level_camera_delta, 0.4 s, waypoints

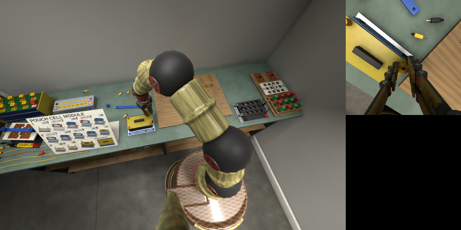R -174 845 441, -1 100 0, 60 0 80, 21. Camera 942, 0 89 45, 100 0 0

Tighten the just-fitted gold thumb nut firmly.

R500500500500500500515
